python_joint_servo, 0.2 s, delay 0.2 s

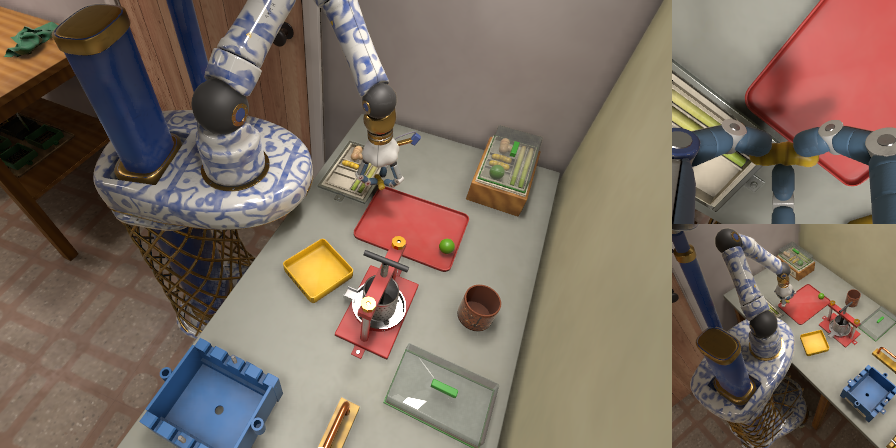R joints -70 48 -57 132 78 38 46, 398 127 79, 10 3 -99, -3 -100 -3, 21, tips 0 -19 132, 15 8 132, -17 9 133. Torso joints 591. Base. Camera 446 -669 882, -13 61 -78, 98 21 0
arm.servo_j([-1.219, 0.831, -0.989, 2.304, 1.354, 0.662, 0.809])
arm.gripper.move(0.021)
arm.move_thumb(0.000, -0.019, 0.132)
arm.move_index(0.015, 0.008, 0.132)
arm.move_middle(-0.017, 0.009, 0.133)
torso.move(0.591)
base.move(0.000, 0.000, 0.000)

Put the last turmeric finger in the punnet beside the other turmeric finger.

arm.servo_j([-1.363, 0.725, -0.820, 2.442, 1.542, 0.565, 0.194])
arm.gripper.move(0.006)
arm.move_thumb(0.000, -0.018, 0.131)
arm.move_index(0.013, 0.009, 0.131)
arm.move_middle(-0.012, 0.006, 0.130)
torso.move(0.590)
